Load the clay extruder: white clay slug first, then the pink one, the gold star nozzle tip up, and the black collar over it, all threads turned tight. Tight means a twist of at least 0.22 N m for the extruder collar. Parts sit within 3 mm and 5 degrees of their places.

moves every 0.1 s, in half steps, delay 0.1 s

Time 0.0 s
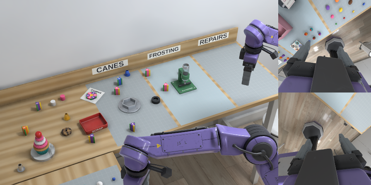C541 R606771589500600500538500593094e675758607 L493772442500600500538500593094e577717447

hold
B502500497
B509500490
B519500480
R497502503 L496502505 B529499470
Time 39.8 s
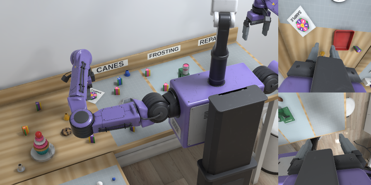C541 R628771664500600500594500533094e688759624 L428819614501600501532500405040e439781533

L387528454e505506483
L404534461e504504491
L431540474
L458542485
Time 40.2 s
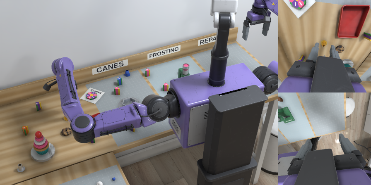C541 R628771664500600500594500533094e688759624 L410825607501600500533500405040e440785530

L481534494
L494518498
hold
hold
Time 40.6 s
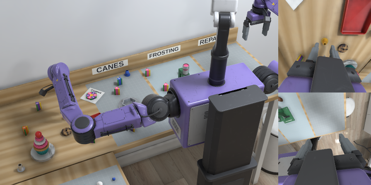C541 R628771664500600500594500533094e688759624 L406830605501600500533500405040e441786530

hold
L498518499
L498536499
L497554497
L496558498
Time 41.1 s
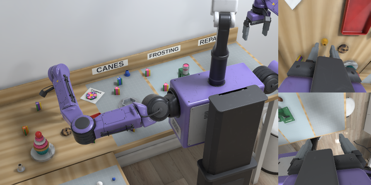C541 R628771664500600500594500533094e688759624 L406833605500600500533500406040e441786529

L496552498
L498538499
L500520500
hold
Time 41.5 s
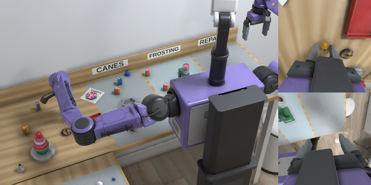C541 R628771664500600500594500533094e688759624 L405842605500600500533500406040e441787529

hold
L500500500499500502478
hold
hold
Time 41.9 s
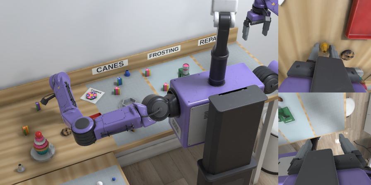C541 R628771664500600500594500533094e688759624 L406843605500600500533500406022e441787529

hold
hold
L500500500500500500497
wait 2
L502478501
L506452502
L520420508
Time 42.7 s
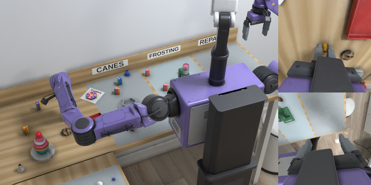C541 R628771664500600500594500533094e688759624 L406842605500600500533500406020e441787529

L540404514
L569410526
L593428536
L612450543
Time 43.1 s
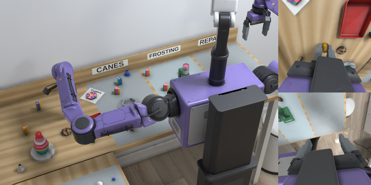C541 R628771664500600500594500533094e688759624 L411827607499600500533500406020e441785529

L621464547
L626472547
L627474548
L627474548
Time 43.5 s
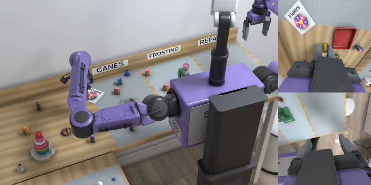C541 R628771664500600500594500533094e688759624 L431820615499600500533500406020e439779533

L627474549
L627476549
L627476549
L627476548
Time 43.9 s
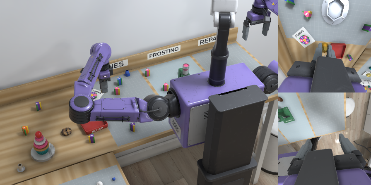C541 R628771664500600500594500533094e688759624 L453815624499600499533500406020e438767542

L627474548
L626474547
L626474547
L627474548e545434590
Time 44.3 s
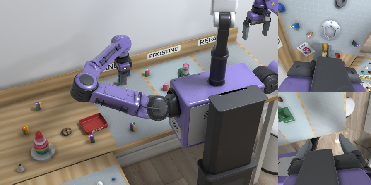C541 R628771664500600500594500533094e688759624 L475811632499600499533500406020e442752556

L627474549
L627476549
L627476549
L627474548e574456584
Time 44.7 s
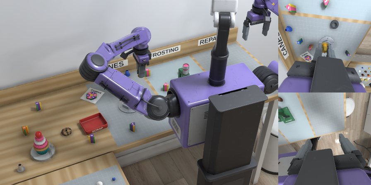C541 R628771664500600500594500533094e688759624 L497806641499600499533500406020e451740572

L627474548
L627474549
L627474549
L625474549e592482570
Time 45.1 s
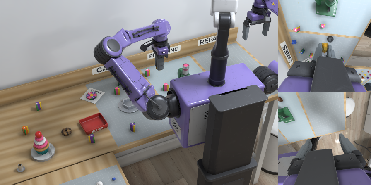C541 R628771664500600500594500533094e688759624 L519802649499600499533500406020e466732586

L624476546
L612478543
L597482537
L569496526
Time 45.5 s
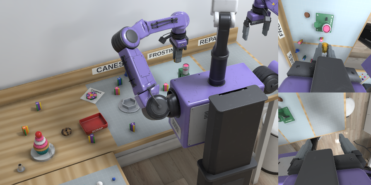C541 R628771664500600500594500533094e688759624 L540797657499600499533500406020e483729598

L543510515
L520514508
hold
hold
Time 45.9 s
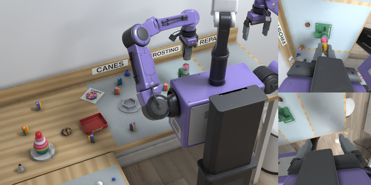C541 R628771664500600500594500533094e688759624 L549798661499600499533500406020e491730602

hold
hold
L498514499501500498500
L498528499e490514509
L496540498
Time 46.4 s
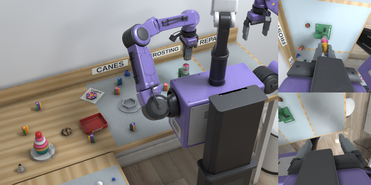C541 R628771664500600500594500533094e688759624 L550799661500600500533500406020e491730603

L498542499
L498536499
L500528500
hold
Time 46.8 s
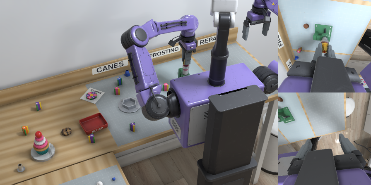C541 R628771664500600500594500533094e688759624 L549806661500600500533500406020e489733605

hold
hold
hold
L500500500500500500511
hold
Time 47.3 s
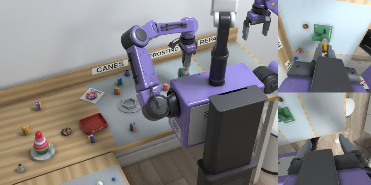C541 R628771664500600500594500533094e688759624 L549808661500600500533500406020e489733605

hold
hold
L500488500500496500500
L500466500500490500500
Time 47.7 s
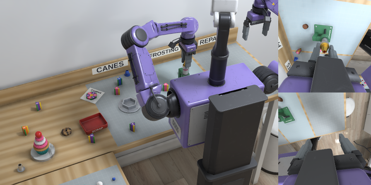C541 R628771664500600500594500533094e688759624 L549808661500600500533500406031e489733605

L491438494502482501528
L480412485500474500500e492462460
L458426470500468500500e474462448
L433472453500464500500e448472442
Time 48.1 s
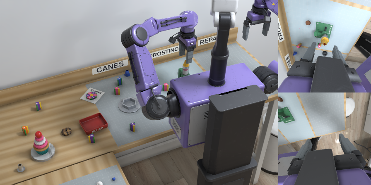C541 R628771664500600500594500533094e688759624 L547796660500600500544500410059e490729601

L414528441500462500500e432484440
L409564437498462499500e428496445
L412582440498462499500e433504451
L416588442497462501500e440508456
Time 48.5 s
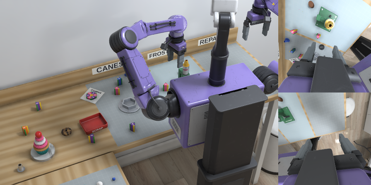C541 R628771664500600500594500533094e688759624 L533801650501600501563500422059e479725591

L418588443499462502500e444510458
L418586441499462502500e446512457
L425582446500464500500
L440580456500468500500
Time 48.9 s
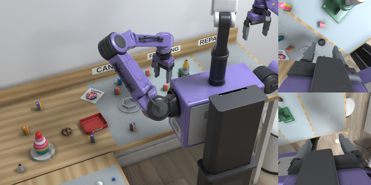C541 R628771664500600500594500533094e688759624 L519816640500600500579500439059e469727583

L459570473500476500500
L478556485499482502500
L491538494499488502500
hold
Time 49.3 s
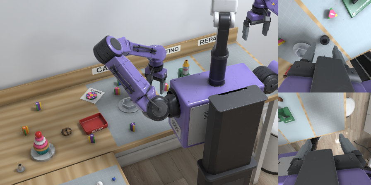C541 R628771664500600500594500533094e688759624 L512828635500600500588500452059e464729580

hold
hold
hold
L500520500e495512511
L500540500
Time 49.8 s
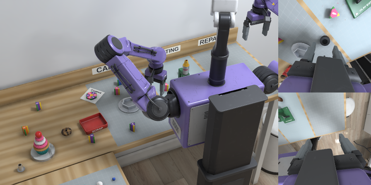C541 R628771664500600500594500533094e688759624 L512830635500600500588500453059e465729581

L503560499
L502564501
L503556499
L500542500
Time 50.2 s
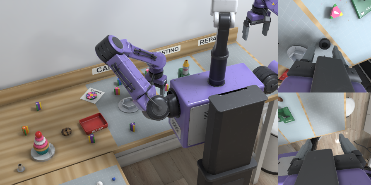C541 R628771664500600500594500533094e688759624 L512838635500600500588500453059e466732587

L501524498
L500510500
hold
L500500500500500500473
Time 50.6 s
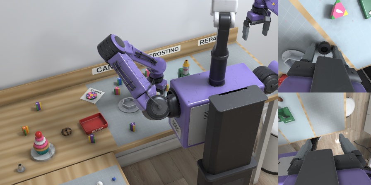C541 R628771664500600500594500533094e688759624 L512844634500600500588500453059e467734590

hold
hold
hold
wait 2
L500478500500494500500
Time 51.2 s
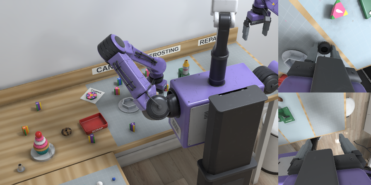C541 R628771664500600500594500533094e688759624 L512844634500600500588500453044e467734590

L502456501500486500500e495484474
L509422506500476500500
L517402511500468500500
L531392524500462500500
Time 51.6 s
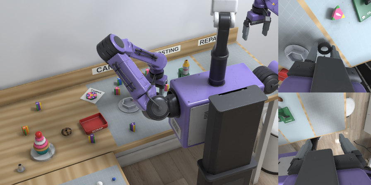C541 R628771664500600500594500533094e688759624 L513835635500600500592500462044e467731586

L545392531498460499500e542456482
L561400542498460499500e554462500
L569406548498460499500e563466510
L576412552500458500500e575468518
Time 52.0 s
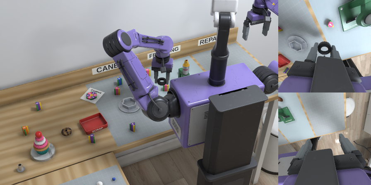C541 R628771664500600500594500533094e688759624 L521817641500600500599500485044e474723582

L578414553500458500500
L578416553501458498500
L578416553501460498500
L578418553503460499500
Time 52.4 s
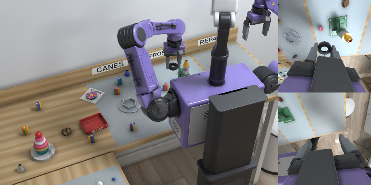C541 R628771664500600500594500533094e688759624 L534801650500600499599500511044e487718586

L576428552502462501500
L564468543500466500500e566508529
L548510535500470500500
L528538520501478498500
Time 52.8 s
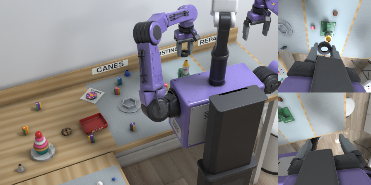C541 R628771664500600500594500533094e688759624 L547791659499600500594501533044e502717589

L511538511501484498500
L501524503
L498512499500496500500
hold
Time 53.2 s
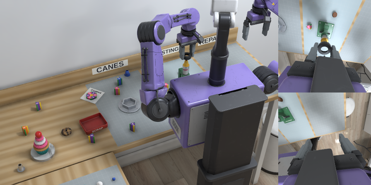C541 R628771664500600500594500533094e688759624 L549797661500600500591500542044e506719593

hold
hold
L501520498
L501540498
L501554498
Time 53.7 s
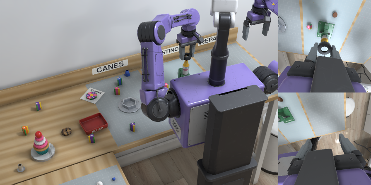C541 R628771664500600500594500533094e688759624 L549798661500600500591500542044e506719593

L497554501
L497544501
L498534499
L501520498
